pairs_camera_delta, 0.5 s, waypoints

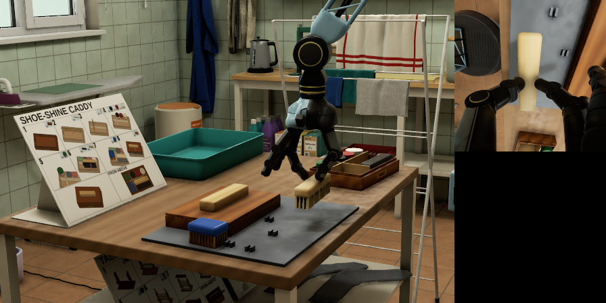R 198 46 1669, 2 97 22, -90 -8 43, 15, tips 0 -21 176, 30 102 173, 0 18 178, -30 102 173. Base. Camera 1408, -2 -98 -22

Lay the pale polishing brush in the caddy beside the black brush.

position x=+57 y=-44 z=+123 rotation rx=+0.0 ry=+2.2 rz=+0.3 grip=-15 thumb thumb_x=+0 thumb_y=+14 thumb_z=-5 index index_x=+0 index_y=-7 index_z=+2 middle middle_x=+0 middle_y=-21 middle_z=-9 ring ring_x=+0 ring_y=-8 ring_z=+4 | base forward=+0 left=+0 turn_left=+0.0
